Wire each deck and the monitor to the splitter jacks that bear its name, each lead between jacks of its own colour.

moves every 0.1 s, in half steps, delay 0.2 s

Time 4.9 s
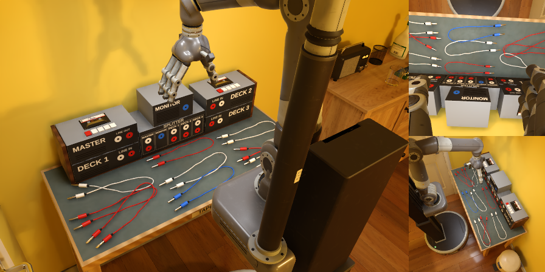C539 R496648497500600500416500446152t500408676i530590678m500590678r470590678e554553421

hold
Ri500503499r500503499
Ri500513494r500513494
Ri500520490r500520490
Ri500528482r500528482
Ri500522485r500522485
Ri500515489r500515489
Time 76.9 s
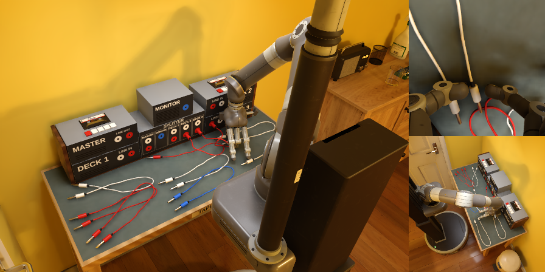C539 R542745544502600493520493402023t500476658i530625657m500522660r470622659e584605497

Rt500504500m500495500r500503497
Rt500503500m500495500
Rt500503500m500495500
Rt500504500m500495500
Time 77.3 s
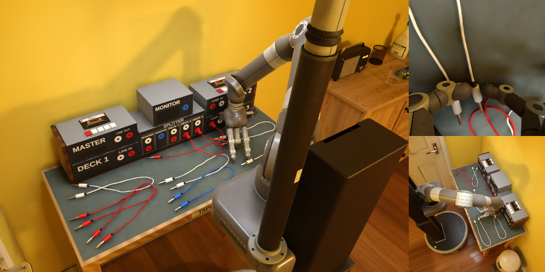C539 R542745545502600493520493402012t500480658i530625657m500516660r470621660e584605497

Rt500499500m500495500
Rt500503498i500499501m500494497r500503497
Rt500504498i500496504m500492496r500501499
Rt500506497i500494505m500492495r500499500
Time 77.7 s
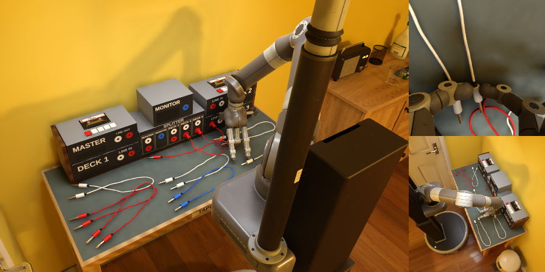C539 R542745544502600493520493402008t500481658i530625657m500512661r470621660e584605497

R504500502i500493506
R508500501t500506497i500496503m500492495r500500499
R516500502i500495504m500491495r500502498
R526496506t500507497i500495503m500490495r500503498
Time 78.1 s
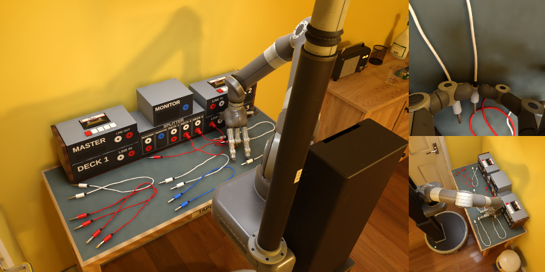C539 R542745545502600493520493402006t500482658i530618662m500512660r470615665e585605497

R534484507i500495504m500489494
R534470507
R520448504500502500500t500508496i500497502m500487493r500502498
R501430498500508500500
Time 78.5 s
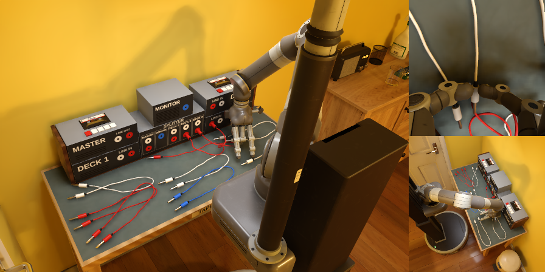C539 R548743546502600493520493402006t500482658i530614666m500512660r470616665e587604495

R476430490500524500500t500509495m500485492r500499500
R459446483500540500500t500510495i500498501m500485491
R447466482500550500500
R441480480500556500500t500511494i500498502m500483490r500504497
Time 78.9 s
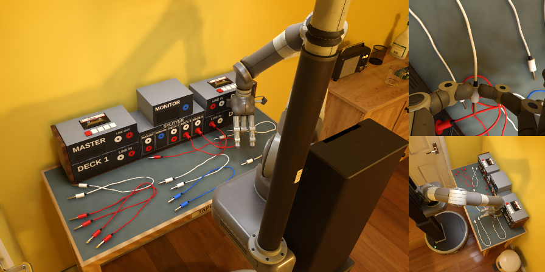C539 R545728544500600494502494400006t500483658i530610668m500512661r470611668e586593488

R440486478500558500500e467482497
R440486478500558500500i500497502m500482488
R440486478500558500500t500512493i500499501m500481488r500503497
R440488478500558500500
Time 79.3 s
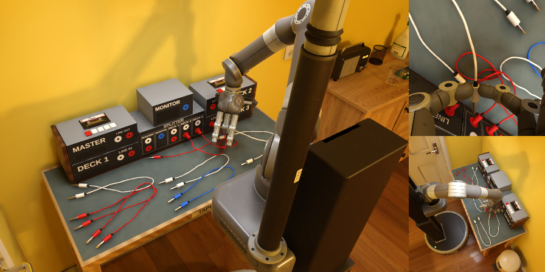C539 R532724540498600495459494409006t500483658i530608670m500512661r470611668e578587487

R440486478500558500500t500513492i500499500m500480486r500502498
R442490478500554500500i500500499m500479486
R452500491500542500500
R462514502500528500500t500514492i500497502m500478485r500505497
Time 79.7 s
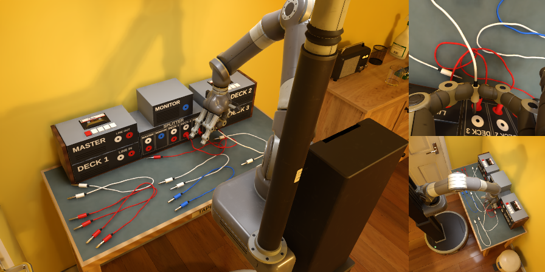C539 R518721535496600496424495435006t500483658i530607670m500512661r470608670e568583484

R477520508500514500500
R488518508t500515491i500494503m500476484r500504497
R496510505
Rt500516490i500497501m500475482r500499501
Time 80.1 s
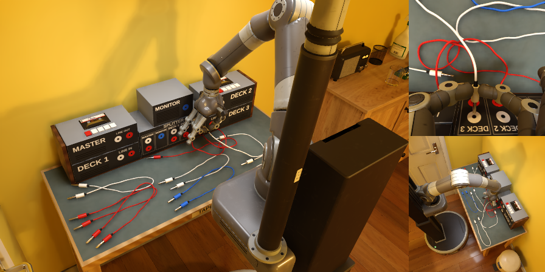C539 R513725536496600497416495446006t500483658i530604672m500512661r470611668e563586487

Ri500498501r500496502
Ri500498501m500474481r500496503
hold
R498498506498500499500t500517489i500497501m500473480r500496502
R496498509t500518488i500497502m500472479r500500499
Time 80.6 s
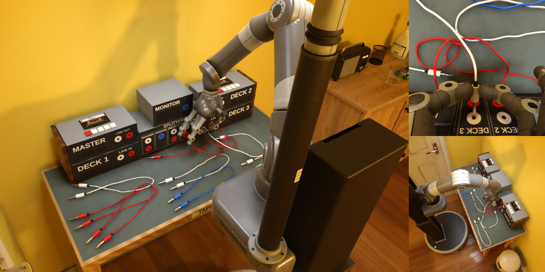C539 R512725536496600497416495446006t500483658i530600674m500512661r470609670e563586487

R494498508496500498500
R494498510i500498501m500471478r500496502
R494498510502500501500i500498501r500492505
R494500508507500503500
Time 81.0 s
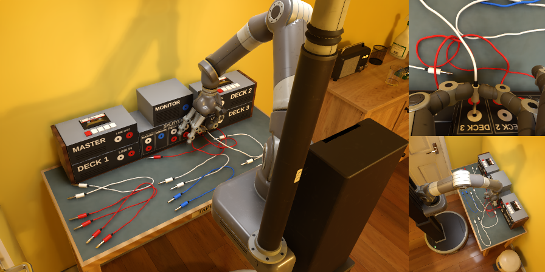C539 R511725538497600495416494446006t500483658i530597675m500512661r470607670e562588489

R495500507510500506500
R497500507512500507500
R497500507510502506500
R496498509
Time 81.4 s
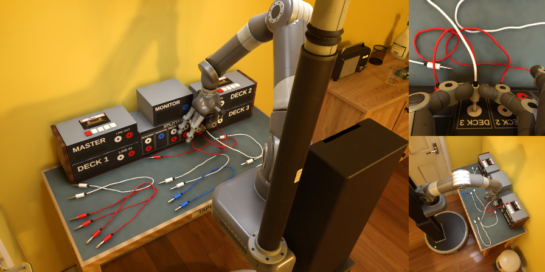C539 R510725540493600501416495446006t500483659i530596676m500512661r470599675e563586488

R496498509501498503500
R494498508502496501500
R494498508502496501500t500519487i500499501
hold
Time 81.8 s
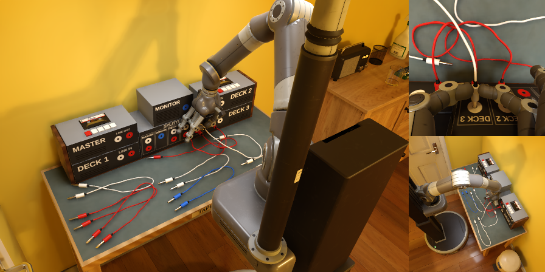C539 R509725541491600503417495445006t500483659i530596676m500512661r470599675e563586488

hold
hold
hold
R500500500500500500500
hold
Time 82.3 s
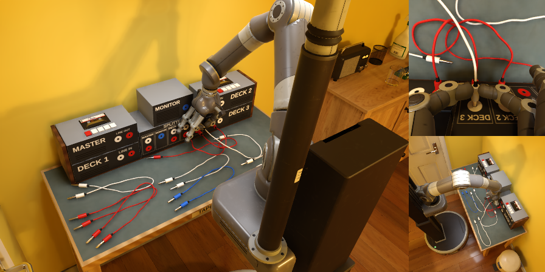C539 R509725542491600504417495444006t500483659i530595677m500512661r470599675e563587488

hold
hold
R497498501502498501500t500514492m500478486
R497496503505496504500t500504498m500493497
R498498504507496505500t500499500m500501500
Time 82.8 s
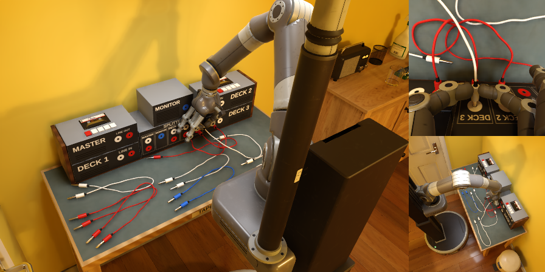C539 R509725542491600504418495444006t500483659i530595677m500512661r470599675e563586488

R499500502507494505500t500498500m500503500
R499500502507494505500t500496500m500504500
R501502498508494506500t500495500i500502499m500506500r500502499
R504500491i500515491m500507499r500513492
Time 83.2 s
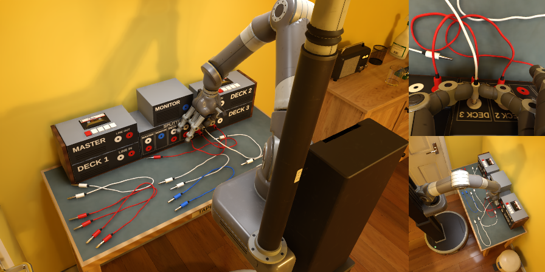C539 R509725542487599508420495440009t500481659i530595677m500514661r470599675e565585487

R509500484t500498499i500517491m500505499r500515491
R511500485i500517490r500514491
R511500485t500500499i500516489r500512491
Ri500512490
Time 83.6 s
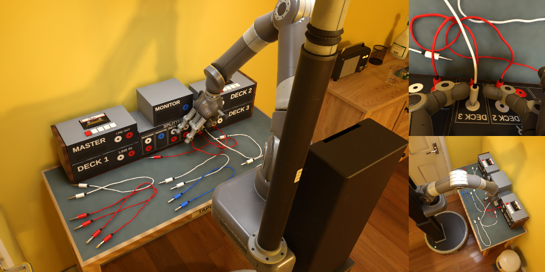C539 R510725540485598511421495439019t500478658i530612667m500520660r470613666e566583485

R502500496i500511491
Ri500505496r500505496
Ri500504496r500505496
Rt500504500m500496500r500507494
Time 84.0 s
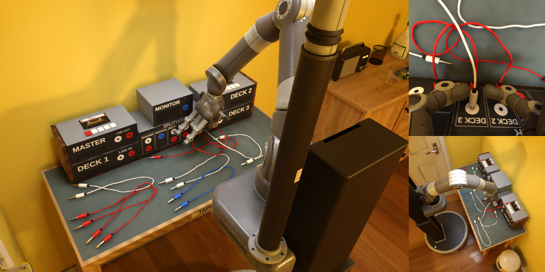C539 R511725539485598511421495439019t500478658i530623659m500520660r470618663e566583484

R499500502t500505500m500495500
Rm500495500
Rt500504500m500495500
Rm500495500r500501499
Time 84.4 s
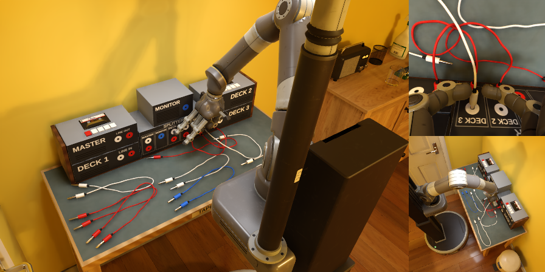C539 R511725539485598511421495439011t500482658i530621661m500516660r470624658e566583485

Rt500503500m500495500
Rt500504500m500495500
Rt500504500m500495500
Rt500504500
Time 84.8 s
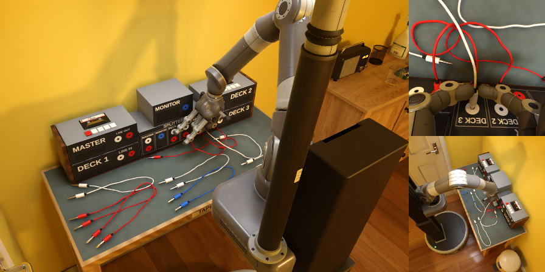C539 R511725539485598511421495439003t500485658i530620661m500510660r470624658e566583485

Rt500504500
R499500502t500501499m500497498r500501499
Rt500502498i500502499m500494496r500499501
R497500503i500499501r500496503
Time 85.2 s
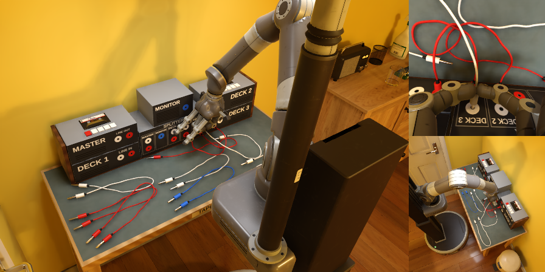C539 R511725539485598511421495439000t500487659i530620661m500509661r470623658e566583485

Rt500503498i500497502m500494497r500495504
R498500504i500496504r500495504
R497500507t500503498i500495504m500494497r500492506
R493500512t500504498i500492506m500493497r500492506
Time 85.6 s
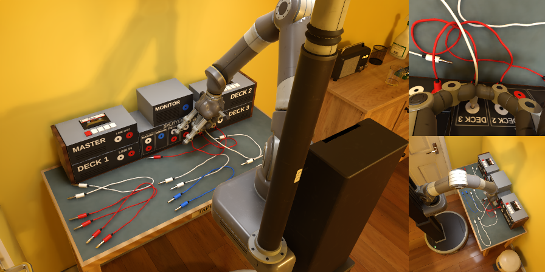C539 R510725540485598511421495439000t500487657i530618663m500507659r470618662e566583485

R486500518i500492506m500493496r500492506
R484500524t500505498i500492505m500492496r500492505
R480496528i500494504r500493504
R478496532i500495503r500495503
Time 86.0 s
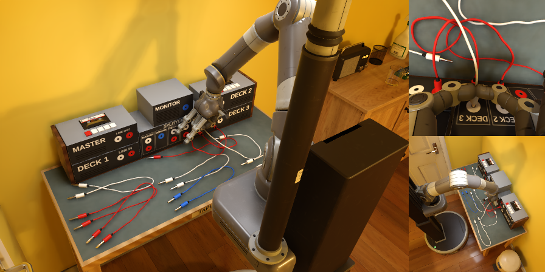C539 R510725541486599510421495439000t500488657i530610669m500506659r470609669e566584486

R480498527i500494504r500494503
Ri500495503r500494503
R490500513
R492500510r500495502
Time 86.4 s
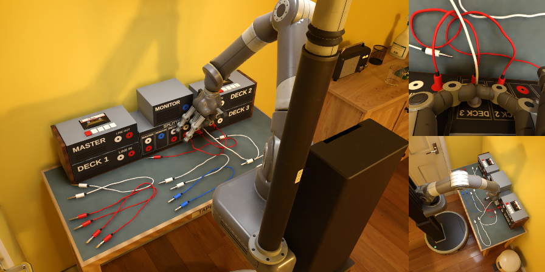C539 R508725543486598510421495439000t500488656i530604672m500506659r470603673e565585487

R496500505i500499500r500495502
R497502501i500499500r500495502
Ri500498501
Rt500504498i500497501
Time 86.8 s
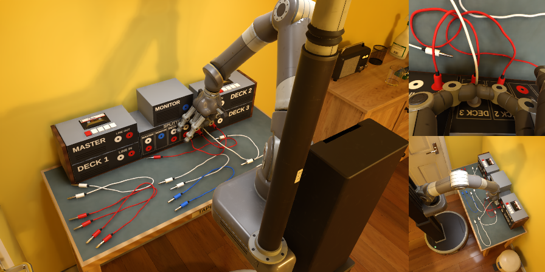C539 R508725543485598511421495439000t500488657i530601674m500506659r470596676e565585486

Ri500496502
Ri500497501
Ri500498501r500501500
R500502500t500500499i500506497m500498498r500508496
Rt500494501i500517490m500507500r500517491
R501502498t500490502i500520488m500514501r500527483
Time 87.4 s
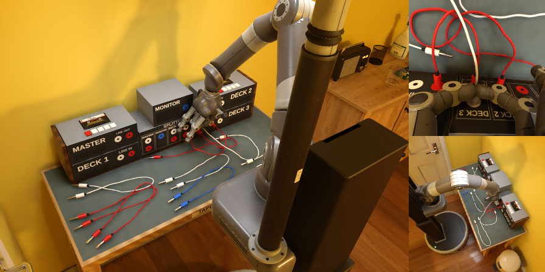C539 R508725543485598511421495439000t500488657i530598675m500506659r470596676e565585486

R502498494t500490502i500516489r500522485
R507484492t500493501i500513490r500514489
R514472493i500506495
R532468502503500499500i500509492
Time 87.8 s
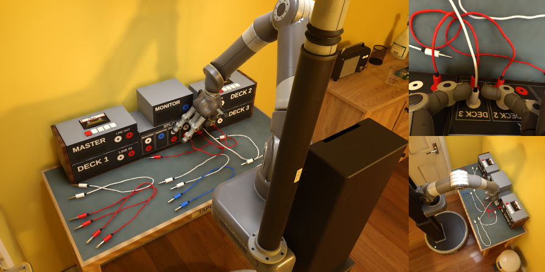C539 R509723542485598511421495439017t500479658i530617664m500519660r470622659e566583485

R551472517504502495500i500505496
R577482534508504490500i500503497
R594490549512504487500i500502498
R601494554510504487500
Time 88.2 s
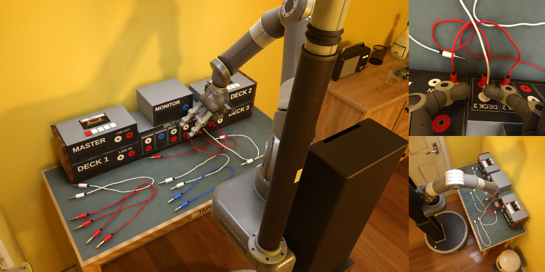C539 R521718545489598515420500440020t500477658i530623658m500520660r470624657e570579480

R603494555510504487500
R604498553512504486500
R601502554512504486500
R599512554512504486500
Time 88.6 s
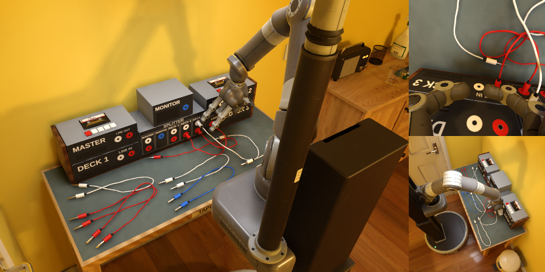C539 R544717558499597523419513443020t500477658i530624657m500520660r470624657e573579479

R599524554512504486500
R597530553512504487500
R590534550510502487500
R561544531506502490500
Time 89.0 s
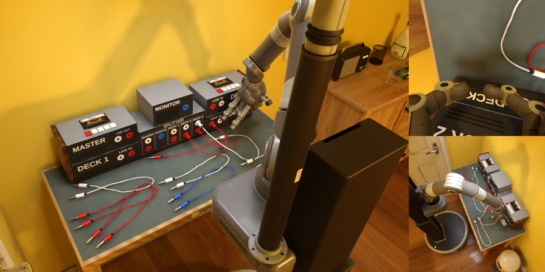C539 R566721570509595531419525447020t500477658i530625657m500520660r470624657e575583483

R524552514
R505548504e488526525
R497536501503500499500e488520519
R500526500
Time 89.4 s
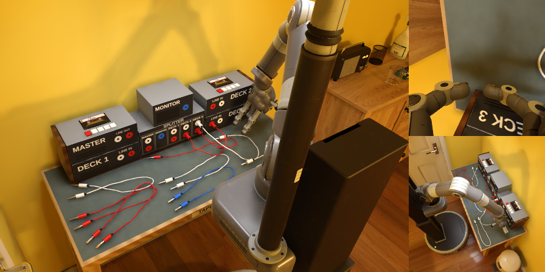C539 R575731574514593533420530448020t500477658i530625657m500520660r470624657e575590490

R498518499
R504510500
R511502500
R519498501
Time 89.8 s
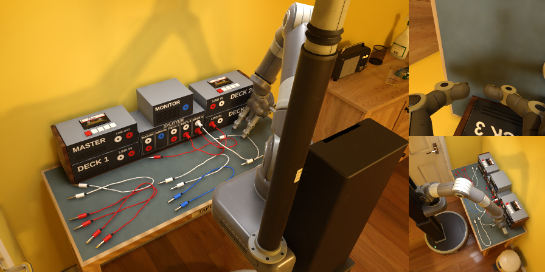C539 R575736574514593533420531448020t500477658i530625657m500520660r470624657e573593492

R527500502
R535500504
R542500502
R544500503
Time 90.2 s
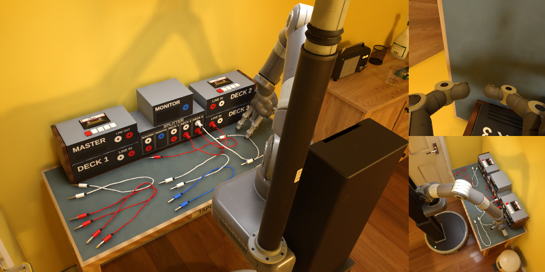C539 R581736575514593533420531448020t500477658i530625657m500520660r470624657e577593491

R543500505
R545500506
R546500504
R544500503
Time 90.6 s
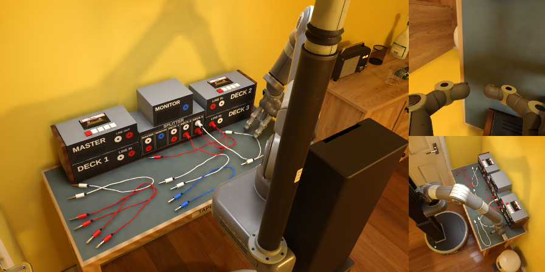C539 R591736576514593533420531448020t500477658i530625657m500520660r470624657e585594490

R544500503
R546500504
R546500504
R544500503
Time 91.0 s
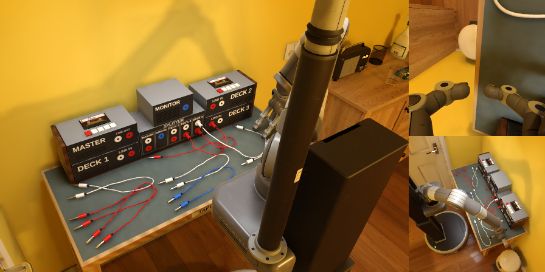C539 R600736577514593533420531448020t500477658i530625657m500520660r470624657e590596489

R544500503
R543498505
R543496505
R533486503
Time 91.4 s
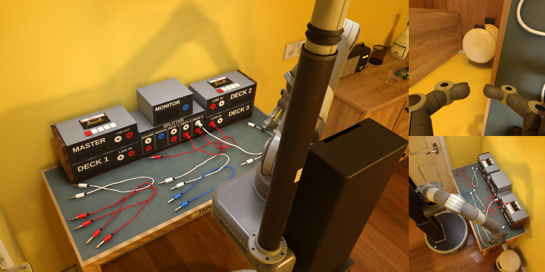C539 R611735578514593533420531448020t500477658i530625657m500520660r470624657e599599487

R521472502
R511460500
R500460500
R500474500
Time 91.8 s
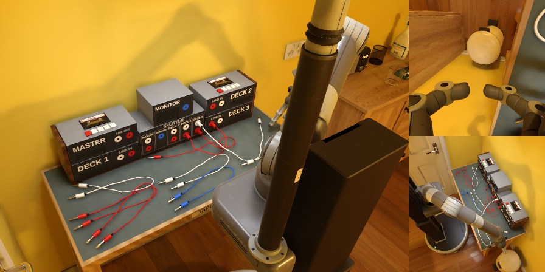C539 R616730578514593534420531448020t500477658i530625657m500520660r470624657e603597483

hold
hold
R481500503496500505500t500496500m500504500
R459498505494500508500t500488501m500512500
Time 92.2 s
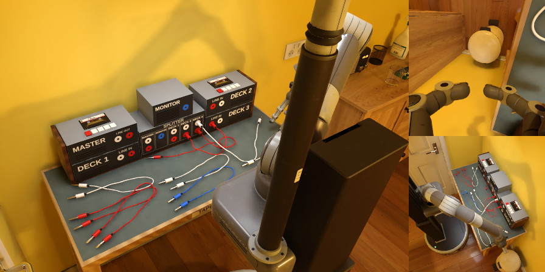C539 R616727578514593533420531448020t500477658i530625657m500520660r470624657e603595482

R439502505490500513500
R420508506486500518500t500492500
R405512511483500521500
R396512511482500523500
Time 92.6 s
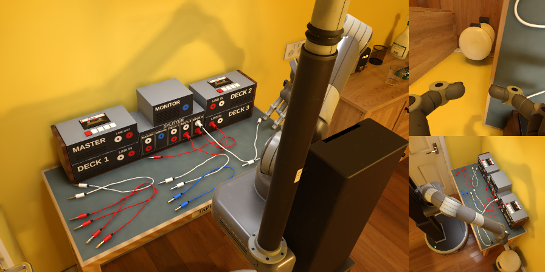C539 R603727579505596527418519447041t500467659i530625657m500531660r470624657e604599484

R400510511482500523500
R416508509485500520500
R440508510490500513500
R457506510494500510500
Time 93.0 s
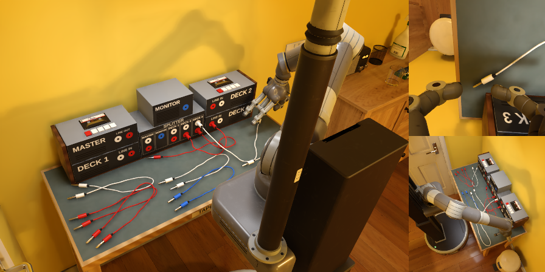C539 R581730581489598514416498445043t500466658i530625657m500532660r470624657e602607490

R478502506
R495500502499500502500
R500498500
hold
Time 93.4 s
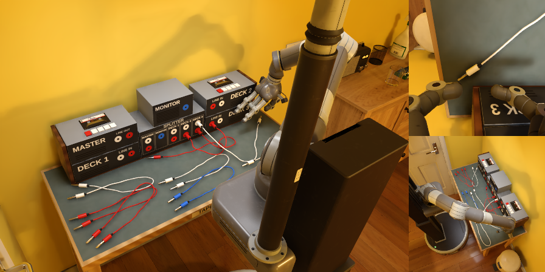C539 R575731582485598511416493446043t500466658i530625657m500532660r470624657e601610493

R500502500t500499500
R502514501
R502530501500498500500
R500544500500496500500
R500550500
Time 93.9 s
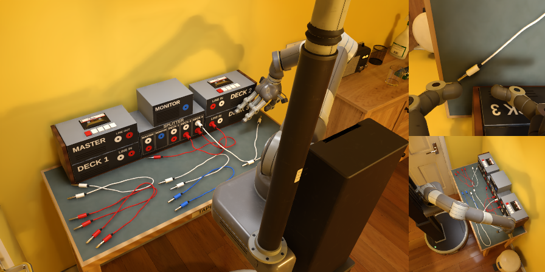C539 R576733582485598510416493446043t500465658i530625657m500532660r470624657e601612494

R501546498
R501536498
R500524500
R500514500
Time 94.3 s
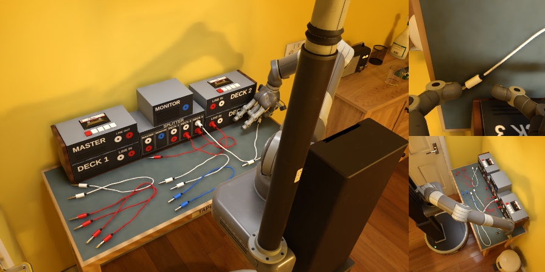C539 R576742582484598510417492444044t500465658i530625657m500532660r470624657e602617496

R500506500
R500502500
hold
hold
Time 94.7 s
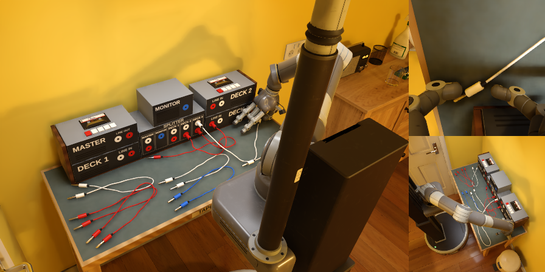C539 R576746583485598510417493444043t500465658i530625657m500532660r470624657e602620497

Rt500506500m500495500
hold
Rt500506500m500495500
Rt500504500m500495500
Rt500503500m500495500
Rm500495500
